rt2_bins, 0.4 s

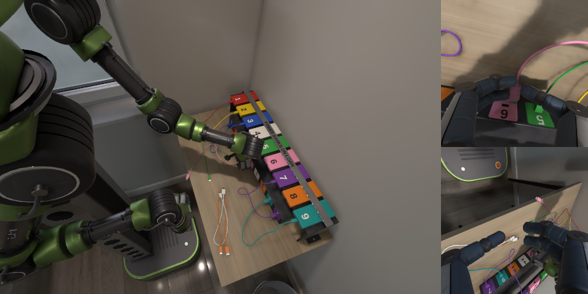R 232 -158 120, 24 53 -81, 0 84 55, 25, tips 0 -22 129, 12 20 130, -12 20 131. L 519 -3 39, 1 -1 -100, -12 99 -2, 9, tips 0 17 128, 12 -4 131, -12 -14 130. Base. Camera 254 -455 910, 20 54 -82, 94 -33 1

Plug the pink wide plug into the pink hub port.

0 128 128 128 128 128 128 205 128 128 128 128 128 128 128 128 128 133 123 120 127 127 120 255 128 128 128 128 128 128 128 128 128 128 128 128
